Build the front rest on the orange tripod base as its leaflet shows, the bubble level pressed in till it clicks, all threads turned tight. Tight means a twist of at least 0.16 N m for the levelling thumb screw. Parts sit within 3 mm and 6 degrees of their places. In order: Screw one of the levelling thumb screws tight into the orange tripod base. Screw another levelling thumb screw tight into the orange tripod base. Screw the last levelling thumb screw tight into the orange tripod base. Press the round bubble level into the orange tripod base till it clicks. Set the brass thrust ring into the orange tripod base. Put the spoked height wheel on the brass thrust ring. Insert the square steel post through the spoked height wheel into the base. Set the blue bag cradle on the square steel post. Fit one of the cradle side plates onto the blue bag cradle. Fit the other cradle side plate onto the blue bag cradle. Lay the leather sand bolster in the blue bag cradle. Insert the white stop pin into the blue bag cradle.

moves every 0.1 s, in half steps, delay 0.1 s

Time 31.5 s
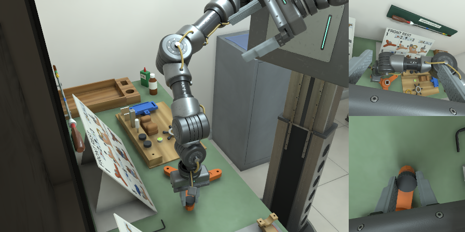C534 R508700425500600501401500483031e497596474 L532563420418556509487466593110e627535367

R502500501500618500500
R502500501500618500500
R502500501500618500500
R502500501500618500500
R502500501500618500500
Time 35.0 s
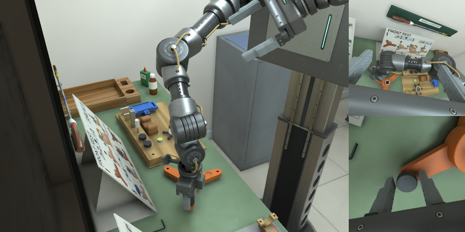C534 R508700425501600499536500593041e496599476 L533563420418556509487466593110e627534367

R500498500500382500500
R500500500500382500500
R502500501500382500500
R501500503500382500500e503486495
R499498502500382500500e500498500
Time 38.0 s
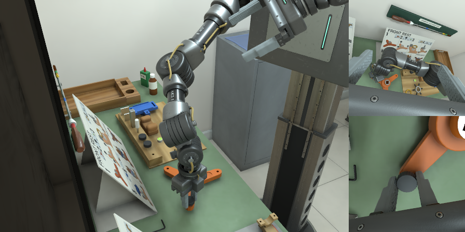C534 R508700425501600499570500571030e498612482 L533563420418556509487466593110e627535367

R500500500500618500500e500500500
R500500500500618500500e501500498
R500500500500618500500e501500498
R500500500500618500500e501500498
R500500500500610500500
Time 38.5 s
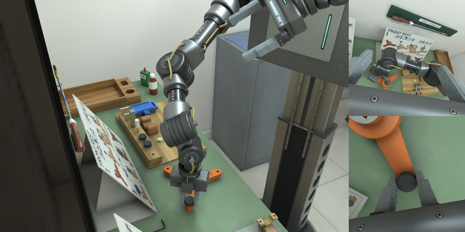C534 R508700425500600499594500465030e498612482 L533563420418556509487466593110e627534367

R500500500500572500500
R500500500500528500500
hold
hold
R500500500500476500511
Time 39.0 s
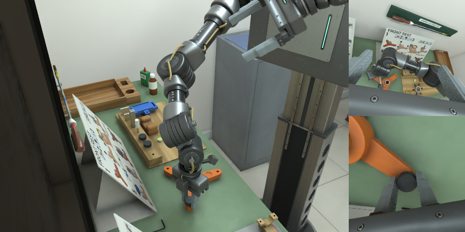C534 R508701425499600500571500430030e499613482 L533563420418556509487466593110e627535367

R500500500500450500500
R500500500500422500500
R500500500500402500500e492476490
R500500500500390500500
R500500500500388500500
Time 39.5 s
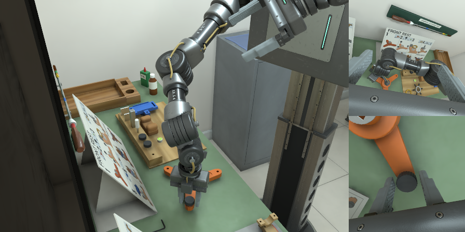C534 R508701425500600499598500482041e497611481 L533563420418556509487466593110e627535367

R502500501500388500500
R502498501500388500500
R502498501500388500500
R500498500500388500500e499470487
R500500500500388500500
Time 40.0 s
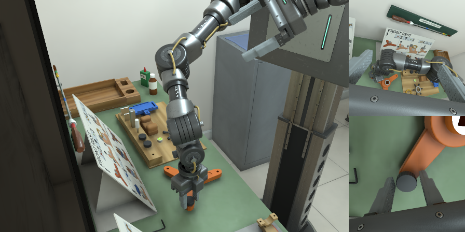C534 R508701425501600499568500573041e496605479 L533563420418556509487466593110e627535367

R500500500500388500500
R500500500500388500500
R500500500500400500479
R500498500500456500500
R501500503500520500500e497498501
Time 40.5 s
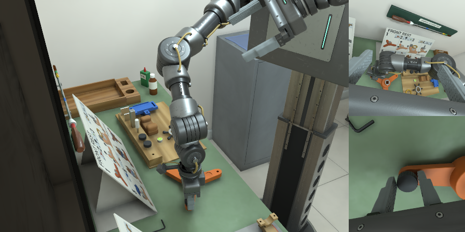C534 R508701425501600500488500599036e497598475 L533563420418556509487466593110e626534367

R500500500498574499500
R500500500500602500500
R500498500500614500500
R500498500499610502500
R500498500499590502500
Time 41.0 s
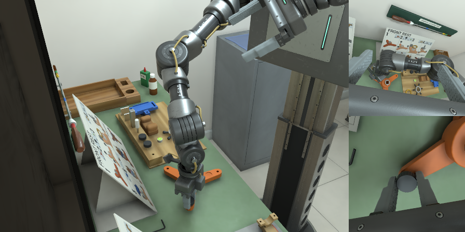C534 R508701425501600500554500584031e496602477 L532563420418556509487466593110e627535367

R500498500500566500500
R500498500500552500500
R500498500499548502500
R500498500500548500500
R500498500500550500500
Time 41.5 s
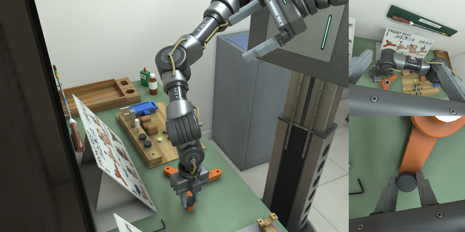C534 R508701425500600500590500543031e497606479 L533563420418556509487466593110e627535367

R500498500499550502500
R500498500499548502500
R500500500500488500500
hold
hold
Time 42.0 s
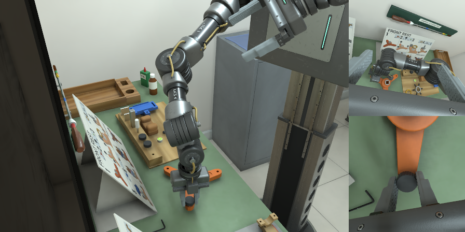C534 R508701425500600500598500519031e497608480 L533563420418556509487466593110e627535367

hold
hold
R500500500500508500500
R500500500500518500500
R500500500500524500500
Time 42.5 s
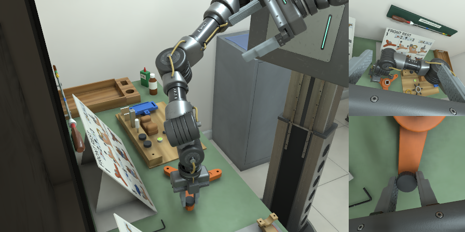C534 R508701425500600500597500524031e497608480 L533563420418556509487466593110e627535367

R500500500500496500500
hold
hold
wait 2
R500500500500498500513
hold
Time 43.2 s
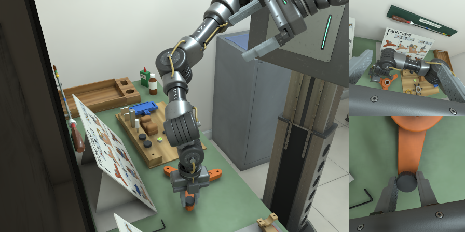C534 R508701425500600500597500523031e497608480 L533563420418556509487466593110e627535367

hold
hold
hold
hold
R500496500
R500484500
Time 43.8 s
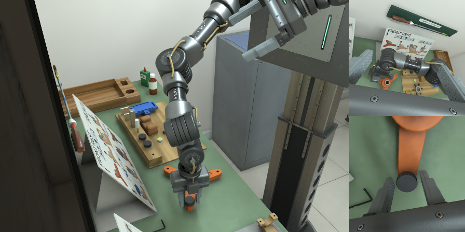C534 R508701425500600500597500524044e497608480 L533563420418556509487466593110e627535367

R497472505500498500500
R488458523500490500500e460464517
R474452545500480500500e439446532
R460458570500472500500e427444551
R453468584501466498500e427450565
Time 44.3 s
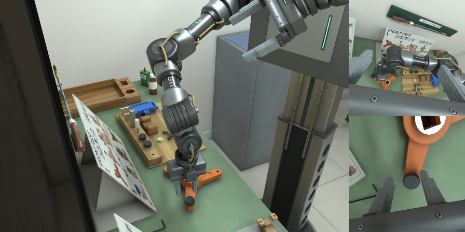C534 R504692431500600499594501533044e490602484 L533563420418556509487466593110e627535367

R449476591501462498500e431450570
R450480586501462498500
R450484589500462500500
R451488588500464500500
R451490588502464501500
